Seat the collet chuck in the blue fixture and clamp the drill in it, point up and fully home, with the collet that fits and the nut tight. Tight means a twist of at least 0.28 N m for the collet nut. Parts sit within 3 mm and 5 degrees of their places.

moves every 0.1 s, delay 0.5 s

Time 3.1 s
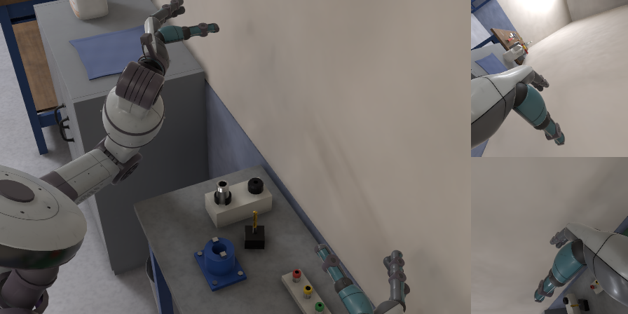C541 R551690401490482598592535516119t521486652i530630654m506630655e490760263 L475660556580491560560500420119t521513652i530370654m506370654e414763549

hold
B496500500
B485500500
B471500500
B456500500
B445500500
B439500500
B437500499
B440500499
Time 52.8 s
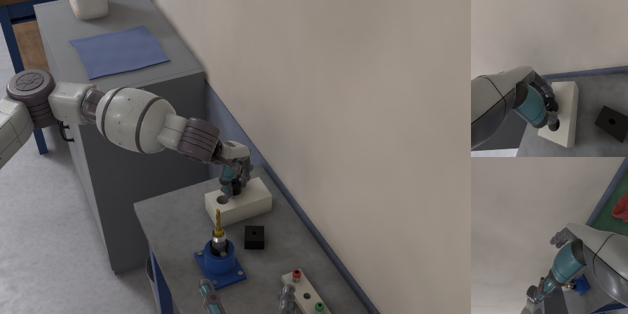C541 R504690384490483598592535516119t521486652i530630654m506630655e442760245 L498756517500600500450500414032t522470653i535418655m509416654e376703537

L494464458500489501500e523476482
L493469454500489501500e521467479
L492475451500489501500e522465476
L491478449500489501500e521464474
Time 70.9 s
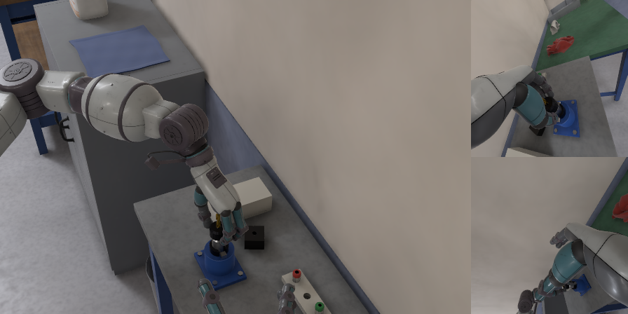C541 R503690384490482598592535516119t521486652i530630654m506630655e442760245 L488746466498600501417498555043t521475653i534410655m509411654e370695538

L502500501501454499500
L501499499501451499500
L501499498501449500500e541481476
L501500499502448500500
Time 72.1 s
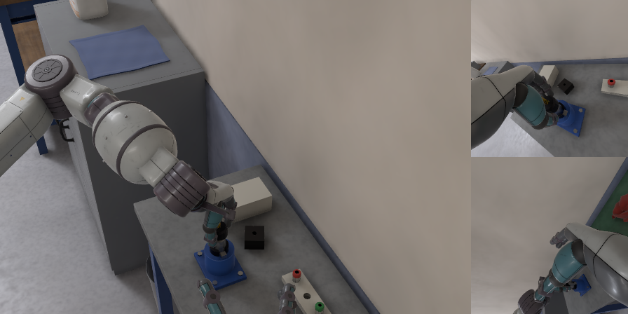C541 R503690384490482598592535516119t521486652i530630654m506630655e442760246 L488746466499600498484498401044t522475653i534410655m509410655e400681518

L501498501501480500500
L500500501501491500500
hold
hold
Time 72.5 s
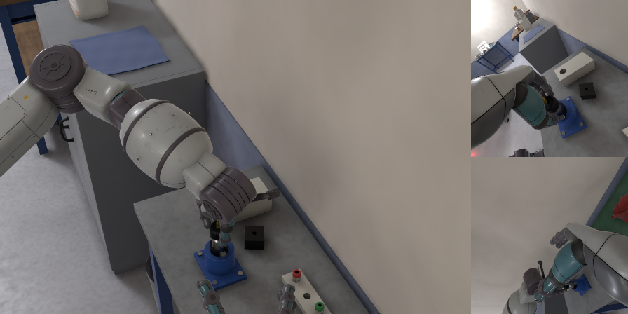C541 R503690384490482598592535516119t521486652i530630654m506630655e442760245 L488745466500600499554500416044t522475653i534410655m509410655e410666501

hold
L500500500t500496500i500503500m500503500
Lt500494500i500505500m500505500
Li500505500m500505500
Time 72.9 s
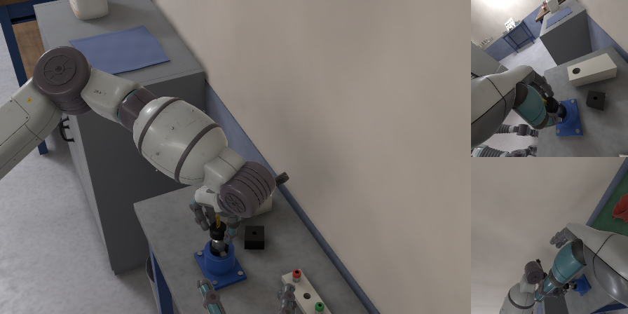C541 R503690384490482598592535516119t521486652i530630654m506630655e442760245 L488745466500600500568500427044t522475653i534410655m509410655e412666498

Lt499500500i500505500m500505500
Lt500501500i500505500m500505500
Lt500496499i500502499m500501499
Lt501487498i499504499m500503498
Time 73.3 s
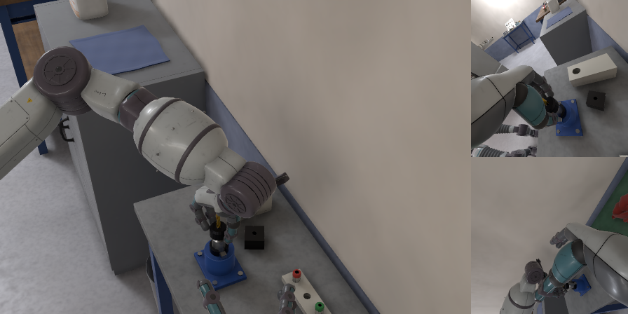C541 R503690384490482598592535516119t521486652i530630654m506630655e442760245 L488745466500600500568501427038t522472653i534413655m509413655e412666498

Lt501480496i499506498m500506497
L500500500500504500500t501480495i499508498m500508497
L500500500500512500500i499510497m499509497
L500500500500524500500e490493506
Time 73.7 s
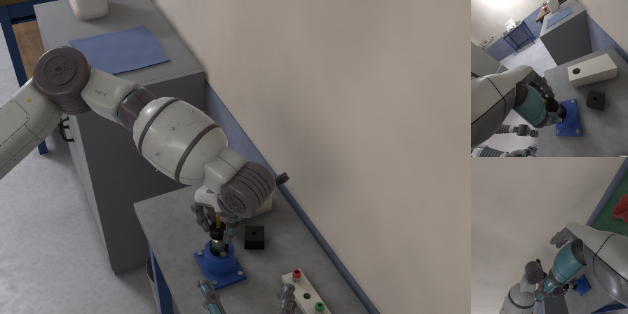C541 R503690384490482598592535516119t521486652i530630654m506630655e442760245 L488745467500600500568501427035t521472653i534417655m509416655e412666498

L499500500500538500500i499510498
L499500500500548500500e474490520
L499500500500552499500
L499500500499553499500e465509537
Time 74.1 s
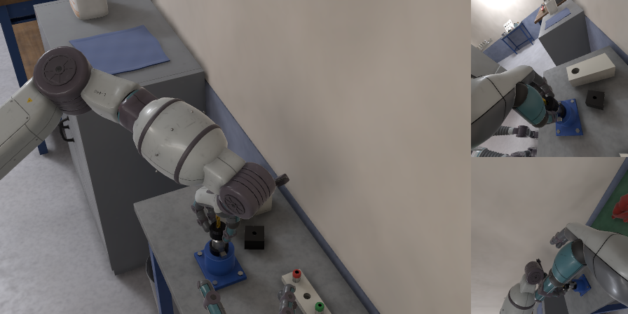C541 R503690384490482598592535516119t521486652i530630654m506630655e442760245 L489745466500600500563501422032t522469653i534416654m509416654e411666499

L499500500499552499500e463526545
L499500500499552499500e462543550
L499500500499552499500e459548549
L499500501499552499500
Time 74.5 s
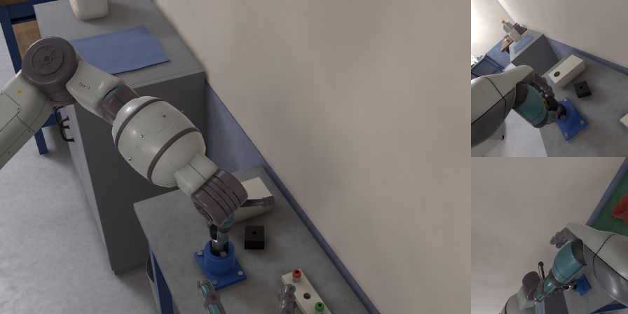C541 R503690384490482598592535516119t521486652i530630654m506630655e442760245 L488745466499600501505501400032t522469653i534416655m508416654e402662506

L499500500499552499500
L499500500498550499500e459525527
L499500500498546500500
L499500500498543500500
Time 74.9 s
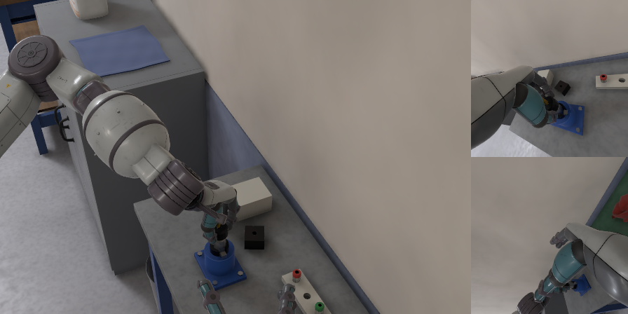C541 R503690384490483598592535516119t521486652i530630654m506630655e442760245 L488745466499600501435500424032t522469653i534416655m508416654e387677524

L499500500498540500500e482516511
L499500500498538500500
L499499500498535500500
L500500500498526500500
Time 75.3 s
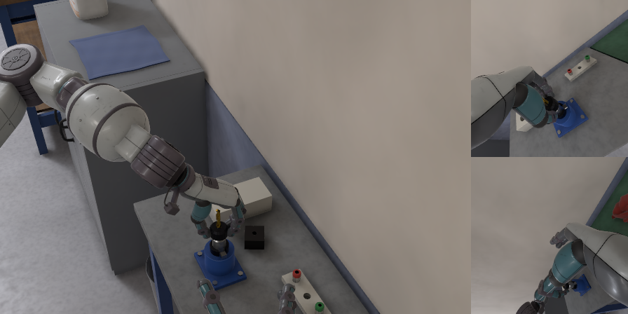C541 R503690384490483598592535516119t521486652i530630654m506630655e442760245 L488745466499600502401499485032t522468653i534416655m508416654e372687535

L500500500498517501500
L499499500499513501500
L499499500499513500500e504503499
L499499499500513500500
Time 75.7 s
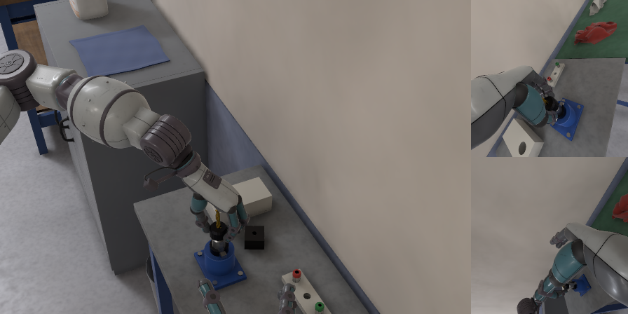C541 R503690384490482598592535516119t521486652i530630654m506630655e442760245 L488745466500600502408499539032t521469653i534416655m508416654e368693538

L500499499500512501500
L500500500500512501500
L500500500500512500500
L499499500500513500500
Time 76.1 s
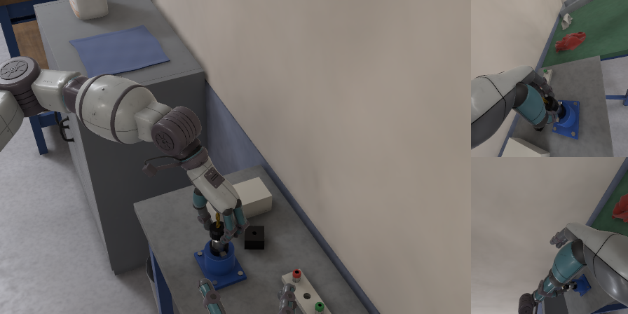C541 R503690384490482598592535516119t521486652i530630654m506630655e442760245 L488745466500600500419500559032t521469653i534416655m508416654e369697539

L499499500500514501500
L500500500500514501500
L500500499500514501500e512503496
L499499499500515500500
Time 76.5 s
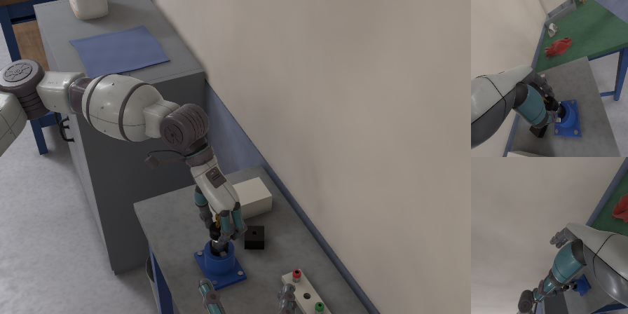C541 R503690384490482598592535516119t521486652i530630654m506630655e442760245 L488745466500600500431500572032t521469653i534416655m508416654e372699538

L499499500500515500500
L500500500500514501500
L500500500500515501500
L500500499500516500500e515500493
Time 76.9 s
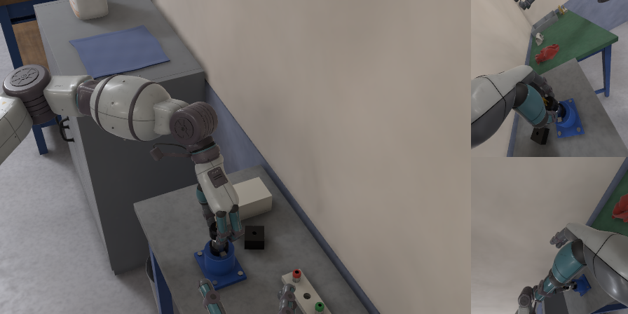C541 R503690384490483598592535516119t521486652i530630654m506630655e442760245 L488745466500600500447500585032t521469653i534416655m508416654e376701537

L500499499500512500500
hold
Lt503482496i498510497m501509498
L499499500
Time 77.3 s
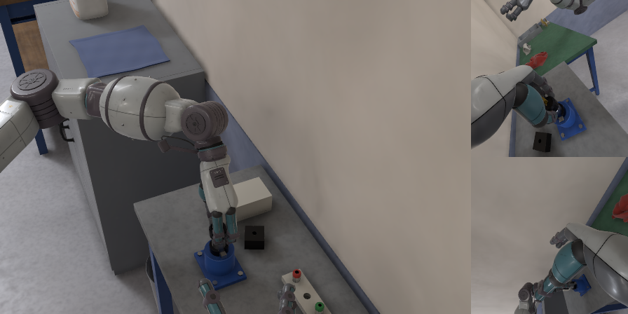C541 R503690384490483598592535516119t521486652i530630654m506630655e442760245 L488745466500600500467500594032t521469653i534416655m508416654e381704535

Lt502483497m500508498
Lt501492499i499504499m500503499
L499500500500498500500t500499500i500500501m499500500
L499500500500492500500t500500499i500499500m500499499
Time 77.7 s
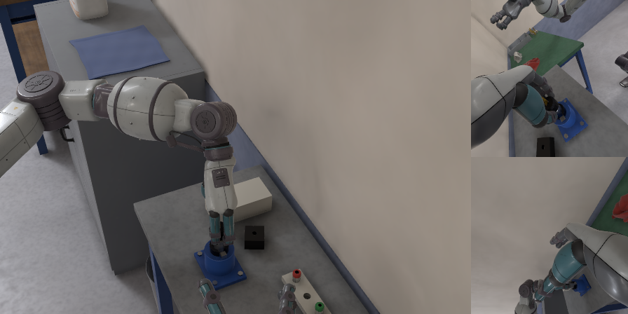C541 R503690384490482598592535516119t521486652i530630654m506630655e442760245 L488745466500600500477500597032t521469653i534417655m508416654e383703534

L499500500500484500500i500499500m500499500
L499500500500473500500t501500500i500498500m500499500
L499500500500464500500t501501500i500497500m500498500e472487510
L499499500500459500500t501503500i500495500m500496500
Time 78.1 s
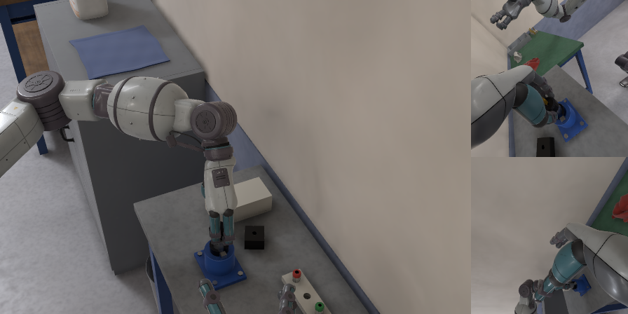C541 R503690384490482598592535516119t521486652i530630654m506630655e442760245 L488745466500600500476500597033t521470653i534416655m509416655e383703534

L500499500500460499500m500496500
L500500500500462499500t500501500i500498500m500497499e482481503
L500500500500462499500i500499500m500499500
L500499500500462498500
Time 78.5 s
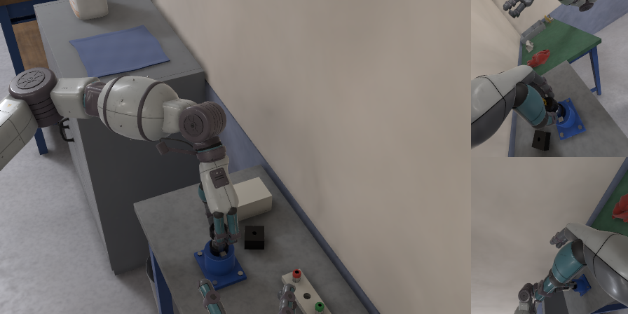C541 R503690384490482598592535516119t521486652i530630654m506630655e442760245 L488746466499600501445499583038t521472653i534414655m508413655e376701537

L500499499500463498500e502499499
L500500499500460499500e514515498
L500501500500456500500
L501501500501452500500
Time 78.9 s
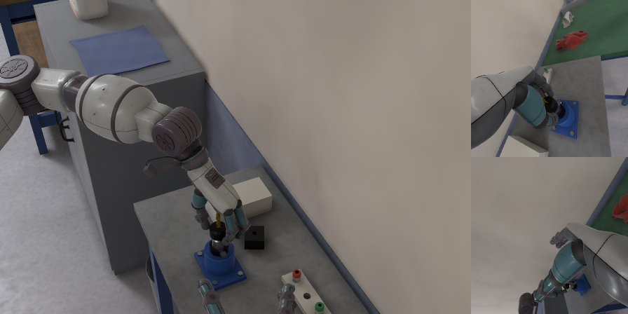C541 R503690384490482598592535516119t521486652i530630654m506630655e442760245 L488746466498600500409498541043t521474653i534410655m508409654e368693538

L501499499502450500500
L501499498502448500500e544484475
L502499500502447500500e547482470
L501500500502448500500e547484467
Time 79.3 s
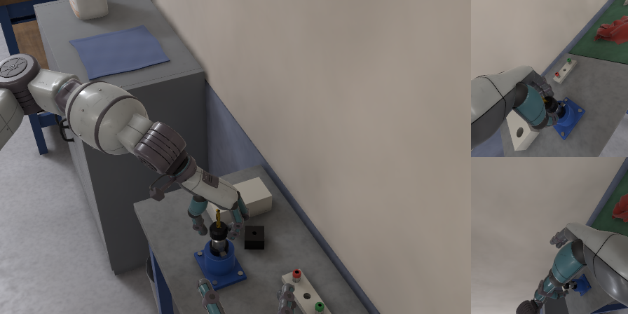C541 R503690384490483598592535516119t521486652i530630654m506630655e442760245 L488746466498600499401498485043t521474653i534410655m508410655e372695537

L501500499502448501500e542469462
L501500499502448501500e537455456
L501497500502447501500e532451453
L501498500502447501500e529460454
